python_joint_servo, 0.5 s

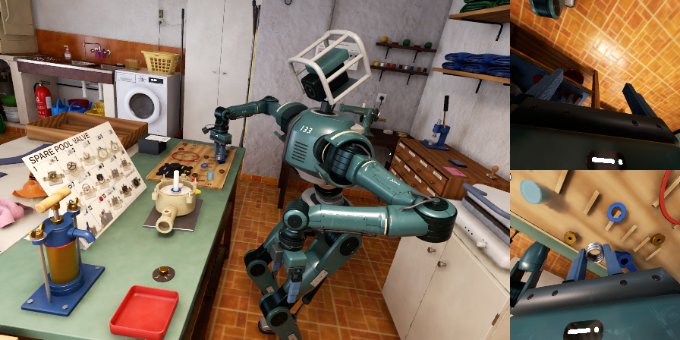R joints 83 95 -89 123 -92 84 -1, 318 -414 899, 0 1 -100, 49 -87 -1, 30. L joints 98 99 -113 129 -101 79 -149, 281 403 853, 0 0 -100, 0 100 0, 110. Torso joints 359. Base. Camera 602 989 1437, -30 -87 -38, -95 27 12
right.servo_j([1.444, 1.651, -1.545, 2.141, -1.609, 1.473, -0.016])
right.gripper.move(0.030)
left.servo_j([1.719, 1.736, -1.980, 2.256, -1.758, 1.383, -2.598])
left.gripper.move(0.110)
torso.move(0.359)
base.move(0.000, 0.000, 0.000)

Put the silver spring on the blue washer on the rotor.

right.servo_j([1.686, 1.316, -1.482, 2.093, -1.437, 1.730, 0.173])
right.gripper.move(0.018)
left.servo_j([1.738, 1.737, -2.002, 2.254, -1.762, 1.383, -2.599])
torso.move(0.360)
